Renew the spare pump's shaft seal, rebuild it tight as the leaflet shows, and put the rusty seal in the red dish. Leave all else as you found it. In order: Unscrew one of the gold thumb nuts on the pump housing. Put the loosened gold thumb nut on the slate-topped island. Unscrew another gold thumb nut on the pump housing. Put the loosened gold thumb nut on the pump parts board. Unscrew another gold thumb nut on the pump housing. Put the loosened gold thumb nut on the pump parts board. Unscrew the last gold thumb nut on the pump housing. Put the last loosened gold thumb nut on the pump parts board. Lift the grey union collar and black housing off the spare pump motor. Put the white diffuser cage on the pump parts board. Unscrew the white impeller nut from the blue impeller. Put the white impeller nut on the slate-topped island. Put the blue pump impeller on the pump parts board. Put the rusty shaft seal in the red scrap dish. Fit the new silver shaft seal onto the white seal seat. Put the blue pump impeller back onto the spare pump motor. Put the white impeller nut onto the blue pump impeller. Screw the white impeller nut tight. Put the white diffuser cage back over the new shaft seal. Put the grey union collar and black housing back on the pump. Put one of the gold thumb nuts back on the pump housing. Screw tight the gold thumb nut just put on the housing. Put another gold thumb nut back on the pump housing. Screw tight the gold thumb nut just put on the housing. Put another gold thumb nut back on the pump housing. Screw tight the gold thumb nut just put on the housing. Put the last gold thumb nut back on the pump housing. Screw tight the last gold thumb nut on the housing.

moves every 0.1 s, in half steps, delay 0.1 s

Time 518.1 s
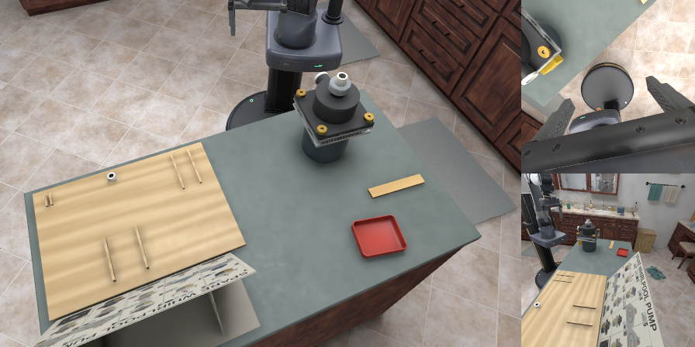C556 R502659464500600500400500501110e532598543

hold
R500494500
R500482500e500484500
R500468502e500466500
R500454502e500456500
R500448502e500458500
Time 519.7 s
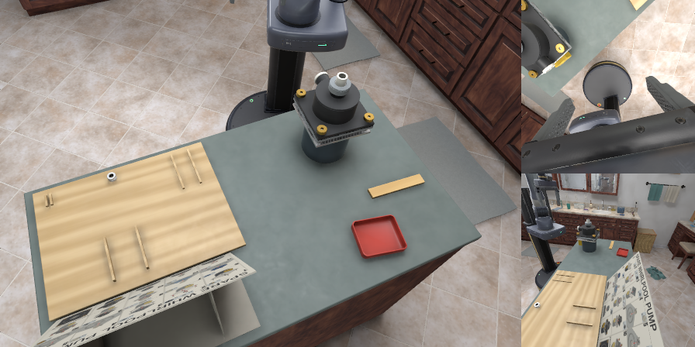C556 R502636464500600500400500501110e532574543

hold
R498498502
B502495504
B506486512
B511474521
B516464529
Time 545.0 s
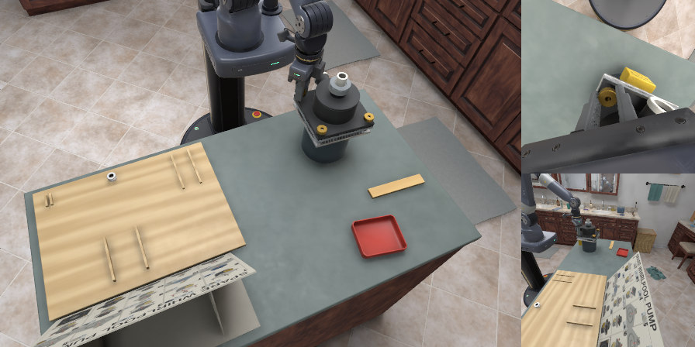C556 R533691443500600500527500596025e502578501

R498490500500380500500
R498490500500380500500
R498490500500380500500
R498490500500378500500
R498490500500380500500
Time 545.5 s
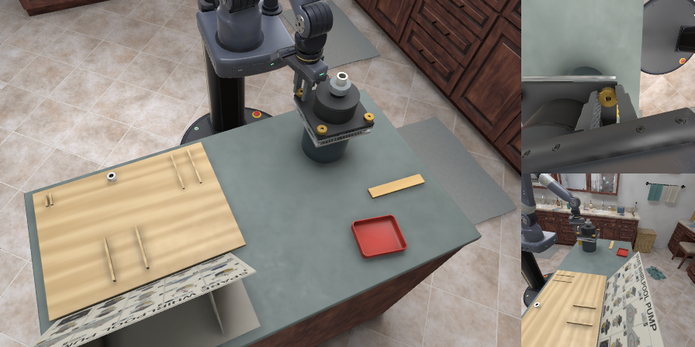C556 R533691443500600500433500574025e502578501

R498490500500378500500
R498490500500378500500
R498490500500378500500
R498490500500382500500
R500490500500380500500
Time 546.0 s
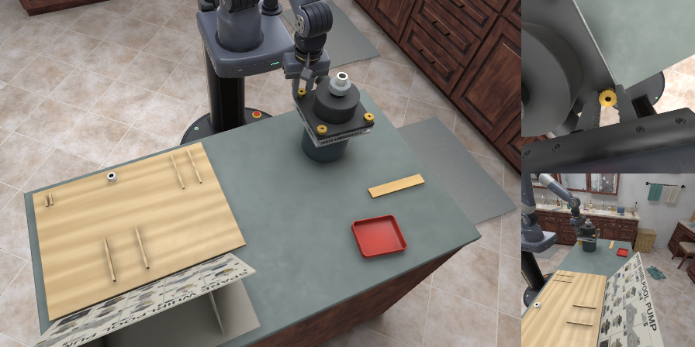C556 R533691443500600500408500461025e502578501

R500490500500378500500
R500490500500380500500
R500490500500382500500
R500492500498380500500
R500492500498378500500
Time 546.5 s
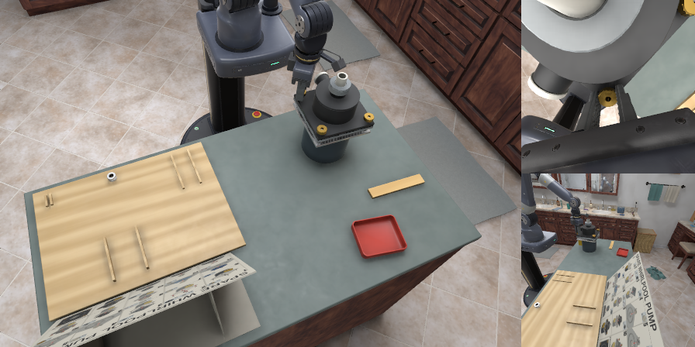C556 R533690443500600500496500400025e502578501

R500492500500380500500
R500492500500382500500
R500492500500378500500
R500492500500380500500
R500492500500378500500
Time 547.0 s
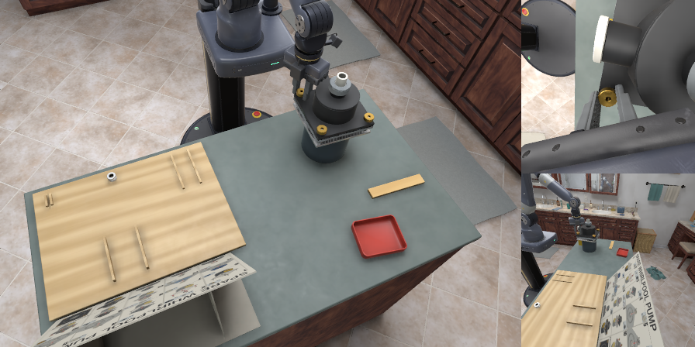C556 R533690443500600500582500443025e502578501

R500492500500380500500
R500492500500388500500
R500492500500428500500
R500492500500472500500
hold
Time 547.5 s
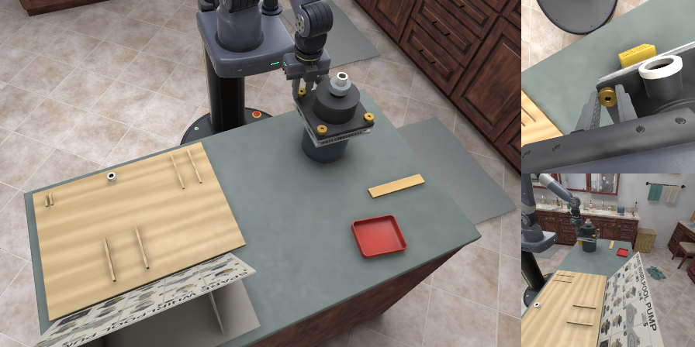C556 R533690443500600500596500527025e502578501

hold
R500492500500502500510
hold
R498494502
hold
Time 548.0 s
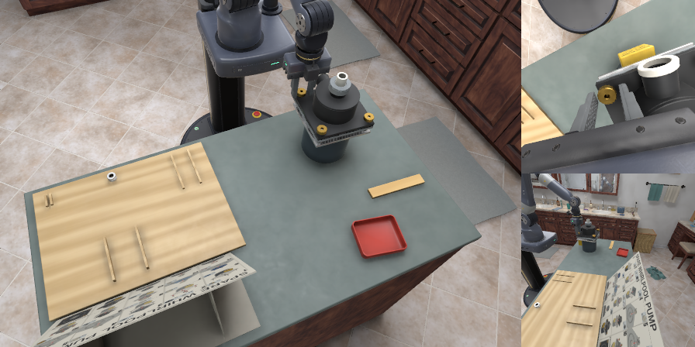C556 R533689443500600500596500527035e502577501

R497502504500508500500
R498502502500544500500
R498502502500582500500
R498504502500600500500
R500504502500606500500
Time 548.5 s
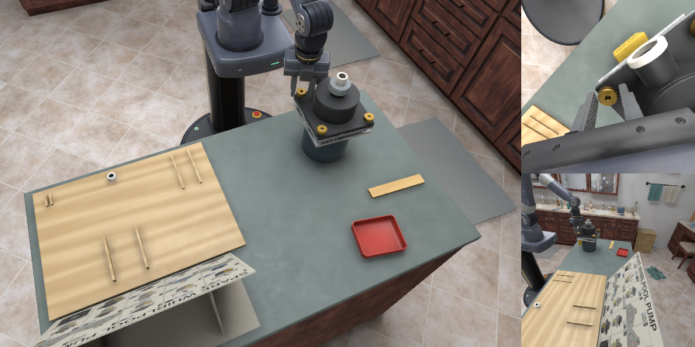C556 R533690443500600500597500477035e502578501

R500502500500608500500
R498500500500606500500
R498500502500606500500
R498500502500606500500
R500498500500606500500
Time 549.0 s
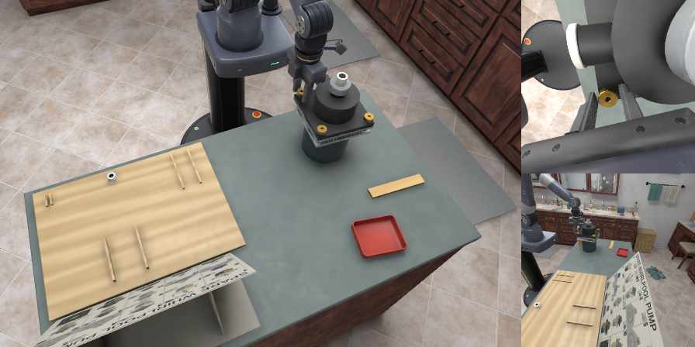C556 R533691443500600500534500406035e502578500

R498498500500606500500
R498500502498604500500
R498500502498598500465
R500498500500562498500
R500498500500524498500
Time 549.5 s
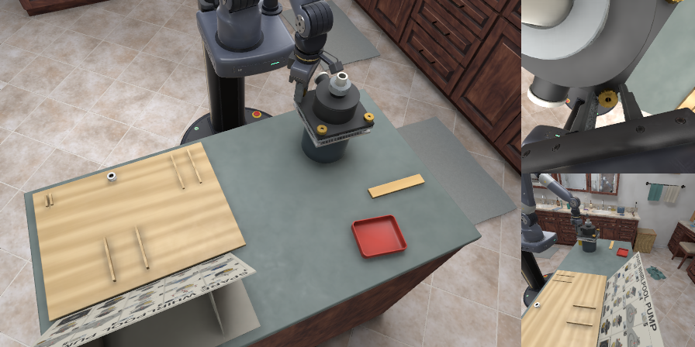C556 R533691443500600500451500413026e502578500

R498498500500504500500
R498498500500492500500
R498496500500456500500
R498494500500416500500
R498492500500398500500
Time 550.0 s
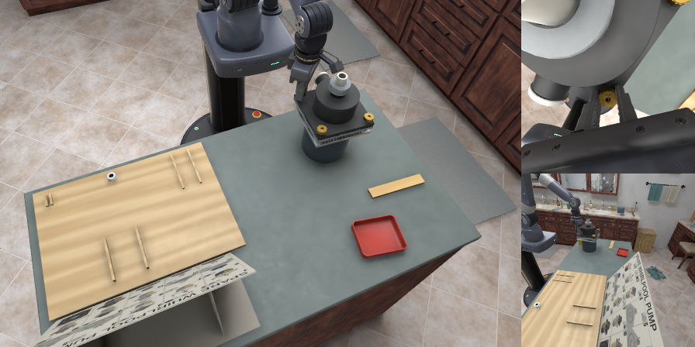C556 R533691443500600500479500402025e502578501

R498490500500396500500
R498490500500392500500
R498490500500394500500
R498490500500396500500
R498490500500394500500
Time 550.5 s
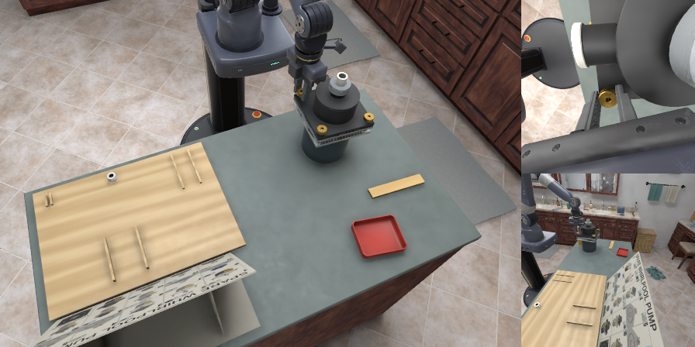C556 R533690443500600500563500422025e502578501

R498490500498396500500
R498490500498394500500
R498490500500394500500
R498490500500402500500
R498498500500438500500
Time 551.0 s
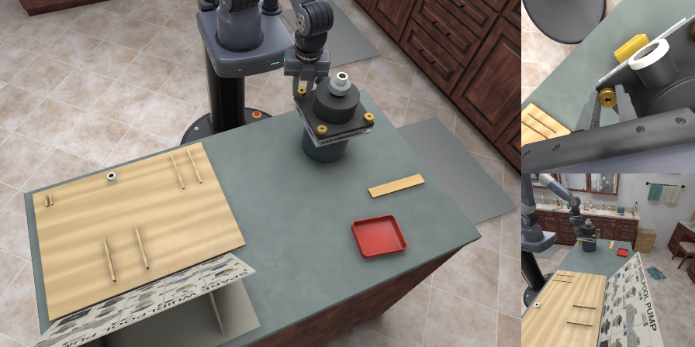C556 R533689443500600500598500518025e502577501

R500500500500478500500
hold
hold
R498486500
R498472500
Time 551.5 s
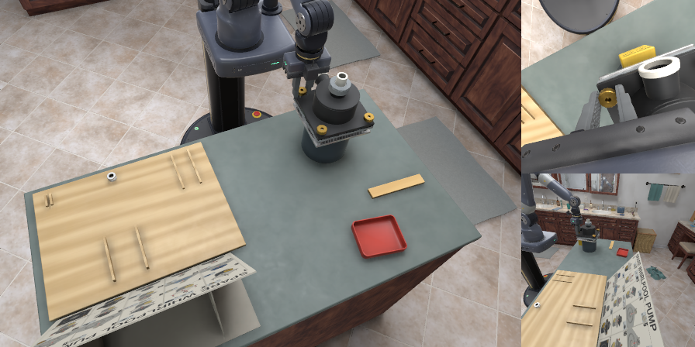C556 R533688443500600500596500527025e501577502

R498464500500510500500
R493462495500520500500
R477462471500544500500
R456470451500570500500
R442498438500592500500
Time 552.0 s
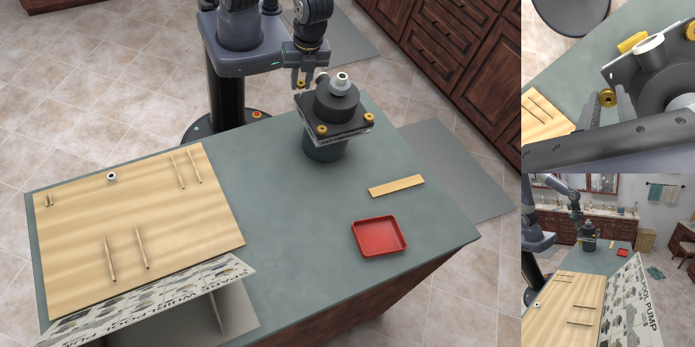C556 R530679438500600500600500503025e499576504

R436526439500606500500
R443544448500612500500
R449552460500616500500
R459556470498616502500
R464558475498616502500
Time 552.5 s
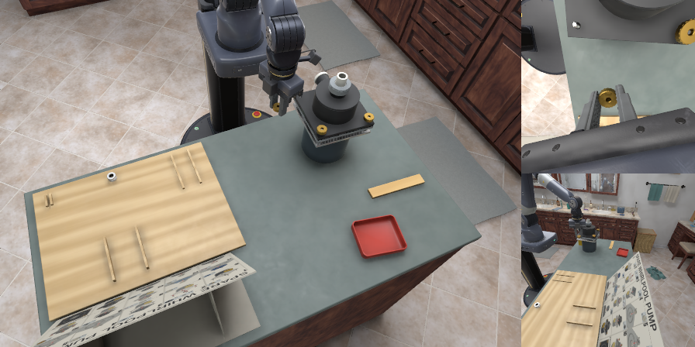C556 R515690424500600500545500411025e497581490

R469560480500614500500
R470566484500616500500
R476572489500616500500
R483580493498616500500
R494590501498614500500
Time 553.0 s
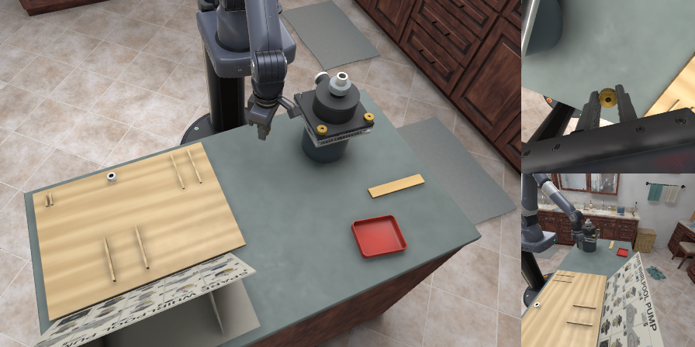C556 R508707420500600500452500412025e497587479

R505596507500608500500
R512592510500592500500
R514574511500568500500
R510556510500542500500
R505538505498518500500
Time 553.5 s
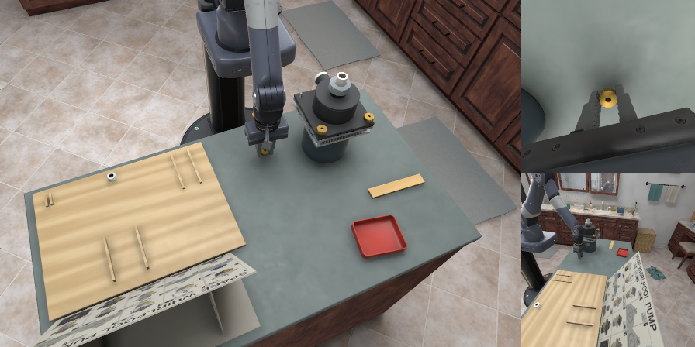C556 R510732422500600500403500478025e501600463

R500518502
hold
hold
R498504502
R498502502502500500518
hold
